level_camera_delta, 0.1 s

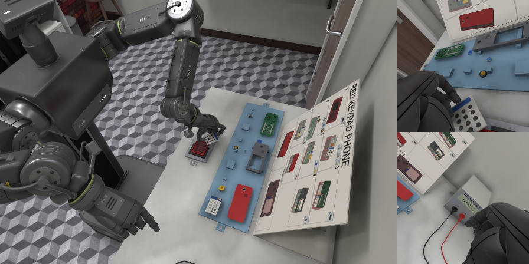R -170 521 187, 0 100 0, 93 0 -37, 61, tips 13 -11 103, 13 89 104, 5 37 63, -9 34 56, -18 33 50. L -9 723 537, 3 100 -8, -93 0 -38, 26, tips 13 -13 91, 13 -66 91, 5 -36 58, -8 -35 51, -18 -34 47. Camera 760, -6 78 62, 100 7 0

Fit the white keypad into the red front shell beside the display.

R500500500500500500501t500500500i500500500m500500500r500500500l500500500 L477503490500454499485t500498499i500502499m500500500r500500500l500500500
